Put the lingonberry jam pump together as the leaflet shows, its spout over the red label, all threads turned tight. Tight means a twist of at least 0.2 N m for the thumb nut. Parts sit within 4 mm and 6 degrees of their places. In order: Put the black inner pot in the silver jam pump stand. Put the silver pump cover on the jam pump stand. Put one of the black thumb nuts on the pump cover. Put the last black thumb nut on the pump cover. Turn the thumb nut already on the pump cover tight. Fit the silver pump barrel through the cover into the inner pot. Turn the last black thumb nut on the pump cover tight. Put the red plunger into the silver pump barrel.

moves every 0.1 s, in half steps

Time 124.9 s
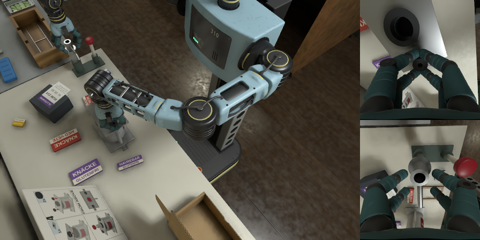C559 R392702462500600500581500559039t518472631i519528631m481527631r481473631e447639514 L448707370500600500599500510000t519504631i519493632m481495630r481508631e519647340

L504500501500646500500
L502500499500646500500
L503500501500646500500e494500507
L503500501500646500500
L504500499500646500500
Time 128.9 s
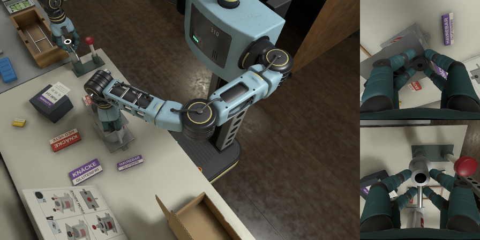C559 R392702461500600500581500559028t518479631i519523631m481512632r481488632e447638514 L448707370500600500523500403013t519515631i519485631m481485631r481515631e519649341

Rt500523489i500464481m500467478r500534477 L503498501500354500500
Rt500531483i500454469m500457465r500543464 L502498499501354502500
Ri500456470 L504498499501352502500e500502500
Rt500528485m500459466r500541466 L504500499501352502500
Rt500523489i500462478m500464474r500536474 L504500501500352500500
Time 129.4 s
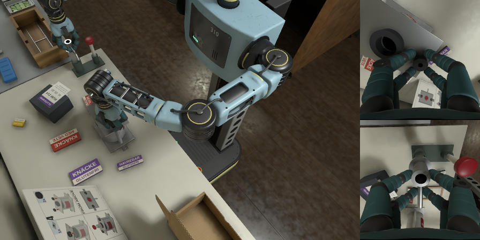C559 R392703461500600500581500559021t518482629i519520630m481510630r481490631e447638514 L448707370500600500596500471013t519515631i519485631m481486631r481515631e519649340

Rt500519491i500467482m500469479r500531479 L504498501500354500500
L504498501500354500500e499502503
L504498499500354500500
L504498499500354500500
L504498499500354500500
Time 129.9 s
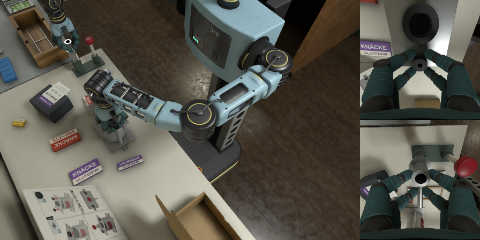C559 R392703461500600500581500559022t519482629i519520631m481511630r481490631e447639514 L448707370500600500574500567013t519515631i519485631m481486631r481515631e519650341

L504498501500354500500e501502502
L504498501499352503500
L504498501498352501500
L504498501500354500500
L504498501500354500500
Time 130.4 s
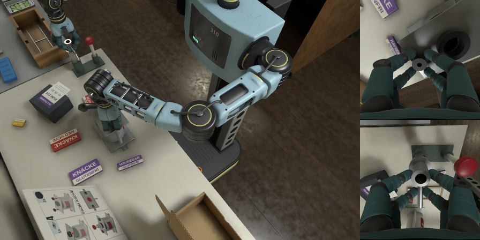C559 R392703461500600500581500559022t519482629i519520631m481511630r481490631e447639514 L448707370500600500480500598013t519515631i519485631m481486631r481515631e519651341

L504500499500362500500e496504506
L504500499498398501500
hold
hold
hold
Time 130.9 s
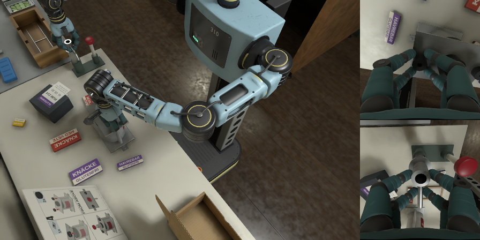C559 R392703461500600500581500559022t519482629i519520631m481511630r481490631e447638514 L448707370500600499425501566013t519515631i519485631m481486631r481515631e519652341

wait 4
R504494501
L506498498
hold
hold
L504498501
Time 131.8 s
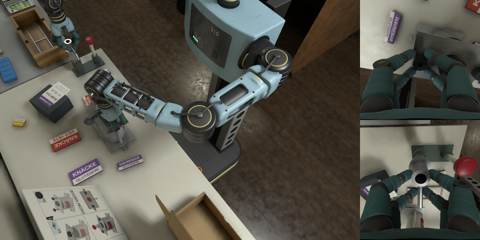C559 R392702461500600500581500559022t519482629i519520631m481511630r481490631e447638514 L449707370500600499424501565013t519515631i519485631m481486631r481515631e520652341

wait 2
Lt500495500i500505500m500506500r500495500
hold
L504498499501502502500t500495500m500506500r500495500
Lt500499500i500505500m500506500r500495500
L504498499500504500500t500501500i500500499m500505500r500495500
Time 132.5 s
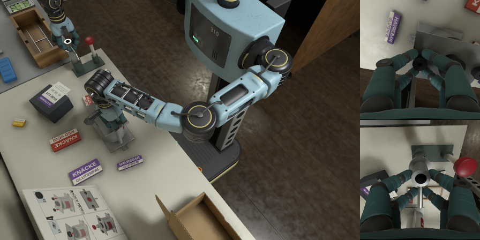C559 R392702462500600500581500559022t519482629i519520631m481511630r481490631e447638514 L448707370500600499425500566005t519510631i519489631m481492632r481510631e520652340

L504498501500512500500t500501500i500499500r500495500
L504498501500548500500t500497499i500503499m500503498r500498499
L504498501500592500500t500494498i500509497m500508496r500494497
L504500499500624500500t500493498i500510497r500493496
L504500501502640499500t500495498m500508496e495494504
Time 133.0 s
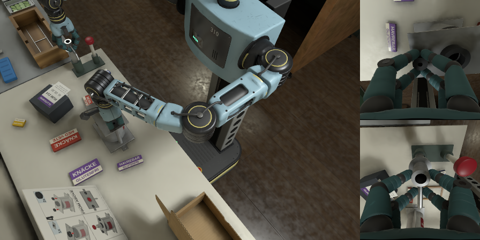C559 R392702461500600500581500559022t519482629i519520631m481511630r481490631e447638514 L449707370500600499457501590000t519508630i519492630m481495631r481507631e520652341

L504498501502646499500
L504498501500648500500i500507497r500493497
L504498501500648500500
L504498501500648500500e495492504
L504498501500648500500
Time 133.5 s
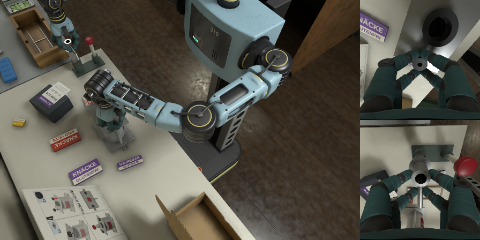C559 R392702461500600500581500559022t519482629i519520631m481511630r481490631e447638514 L448707370500600500556500583000t519507630i519492631m481495631r481507631e520651340

L504498501500646500500
L504498501502646499500
L504498501502648499500e497494503
L504498501500648500500
L504498501500648500500
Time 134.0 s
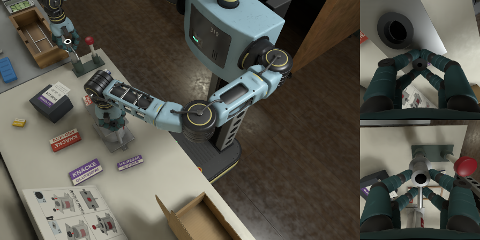C559 R392702461500600500581500559022t519482629i519520631m481511630r481490631e447638515 L448707370500600500600500494000t519507630i519492631m481495631r481507631e520649340

L505498502500648500500
L505498502500648500500e497494503
L504498501500648500500
L504498501500646500500
L504498501500646500500
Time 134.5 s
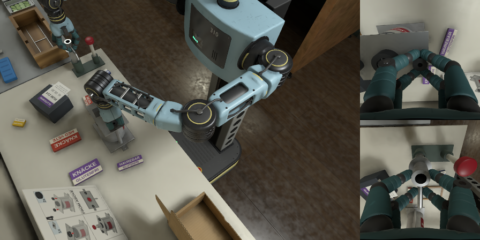C559 R392702461500600500581500559022t519482629i519520631m481511630r481490631e447639515 L448707370500600500545500411000t519507630i519493630m481495631r481507631e520649340

L506498500500648500500e497494503
L506498500500648500500
L506498500500648500500
L506498500500648500500
L504498501500648500500
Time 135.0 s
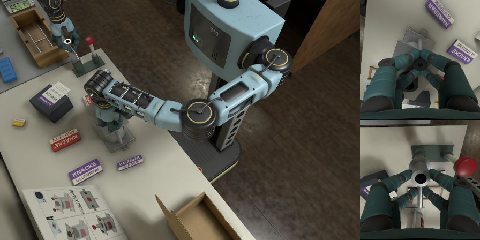C559 R392702462500600500581500559022t519482629i519520631m481511630r481490631e447638515 L448707370500600500445500416000t519507630i519493630m481495631r481508631e520648340

L504498501500646500500e494494507
Rt500519492i501466481r501531479 L504498501498646501500
L504498499500646500500
L504498499500640500500
L504498499500602500500
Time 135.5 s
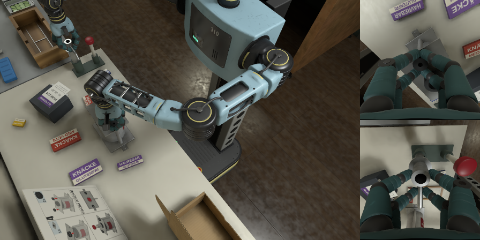C559 R392702461500600500581500559022t519482629i519520630m481511630r481490631e447638514 L448707370501600500400501503000t519507630i519493630m481495630r481507631e519648341

hold
hold
L504498501
hold
hold
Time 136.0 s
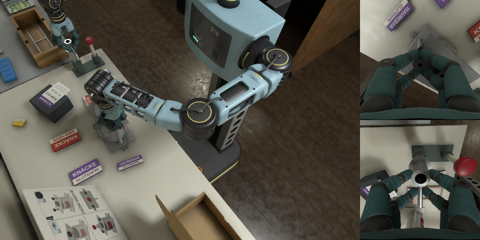C559 R392702461500600500581500559022t519482629i519520630m481511630r481490631e447638514 L448707370500600500404500528000t519507630i519493630m481495630r481507631e519648340

R504482499 L504498501500496500500i500505497m500506497r500494497
R504464501 L504498501500482500500t500502500i500500499m500500499r500499499
R504442501 L504498501501444502500t500506501i500494500m500493500r500505500e498496501
R504424501t499521491i501464479m501467478r501533477 L504498501501404502500t500507501i500493501m500491500r500507500
R504414499t499524489i501461475m501463473r501536473 L504498501500374500500t499507501i500492501m500491500
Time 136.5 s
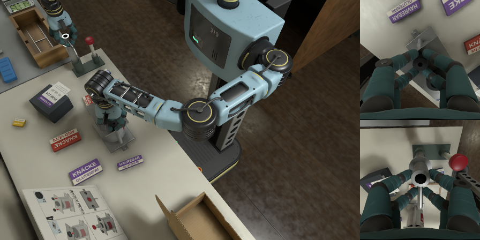C559 R392693462500600500581500559022t518482629i519520630m481510630r481490631e448638515 L449707370500600500400500494008t519513631i519489630m481489630r481512631e520648340

R504412499t500527487i501457471m501460469r501539469 L504498499500360500500t499503501i500493502m500494501
R504424499t500528485i501456469m501459466r501541466 L504498499500356500500t500501500i500497500e494502507
R504442499i501456469m501459467r501541466 L504500499500354500500i500499500
R504464501i501456469r501541466 L504500499500354500500i500501500
R504482501 L504500501500354500500e499500503
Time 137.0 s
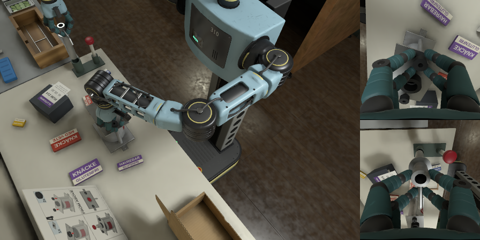C559 R392682461500600500581500559021t518482629i519520630m481510630r481490631e448634514 L449707370500600500444500417014t519515631i519485631m481485631r481515631e519648340

L504498501498354501500m500501500
L502498499498354501500
L502498499500354500500
L504498499501352502500
L504498499501352502500e497502503
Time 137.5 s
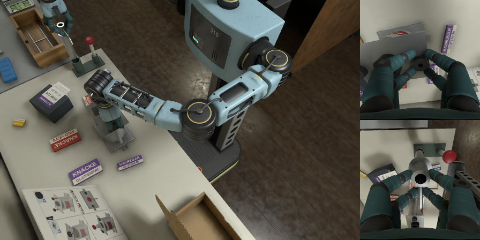C559 R392681461500600500581500559021t518482629i519520630m481510630r481490631e448635514 L448707370500600500552499415013t519515631i519485631m481486631r481515631e519649341

L504498499500354500500
L504498501500354500500
L504500501500354500500
L504500501498354501500e501500502
L504500499498354501500
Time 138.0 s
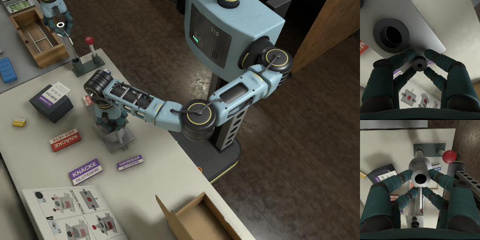C559 R392681462500600500581500559021t518482629i519520630m481510630r481490631e448634514 L448707370501600500600499501013t519515631i519485631m481486631r481515631e519650341

L504498499499354503500
L504498499501354502500
L504498501501354502500
L504498499501352502500e497506503
L504498501500352500500
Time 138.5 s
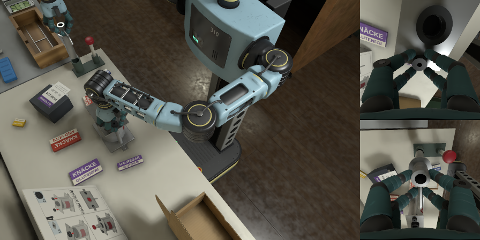C559 R392681461500600500581500559021t518482629i519520630m481510630r481490631e448634514 L448707370500600500550500587013t519515631i519485631m481486631r481515631e520651341

L504500501500354500500
L504500501500354500500e499500503
L504498499498354501500
L504498499498354501500
L504498499498360501500
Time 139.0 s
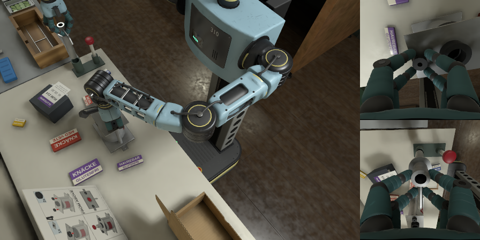C559 R392681461500600500581500559021t518482629i519520630m481510630r481490631e448634514 L449707370500600500451500587013t519515631i519485631m481486631r481515631e520651341

L504498501500400500500
L504498501501444502500
hold
hold
L504498499500498500500
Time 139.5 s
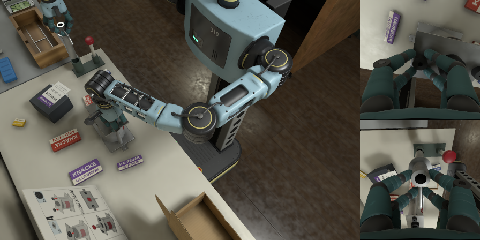C559 R392681461500600500581500559021t518482629i519520630m481510630r481490631e448634514 L449707370500600500425500566013t519515631i519485631m481486631r481515631e520653340

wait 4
R504498499
hold
hold
hold
Lt500495500i500505500m500505500r500496500
L504500501500502500500
Li500506500m500505500
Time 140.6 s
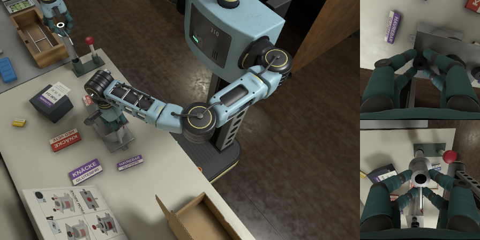C559 R392681461500600500581500559021t518482629i519520630m481510630r481490631e448634514 L449707370500600500425500566007t519511631i519488631m481488631r481512631e520652341

L504500501500504500500t500495500i500506500m500506500r500496500
Lt499500500i500506500m500505500r500496500
L504498499500512500500t500501500m500505500
L504498501500548500500r500496501
L503498501500592500500i500504499m500501500r500496501e499492503
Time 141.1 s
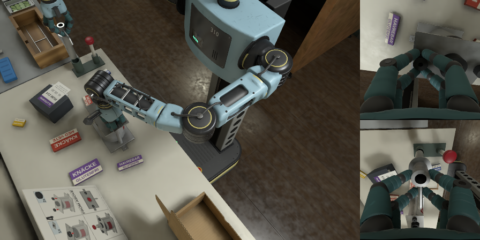C559 R392681461500600500581500559021t518482629i519520630m481510630r481490631e448634514 L449707370500600500431500572002t519511631i519492632m481494632r481509631e520652341

L503498501500624500500t500497499i500506497m500504498r500497498
L503500501500640500500t500494498i500511495m500509496r500493496
L503500501500646500500
L504498501501648502500t500495498i500511495r500492496e496494501
L504498501502648499500m500509496
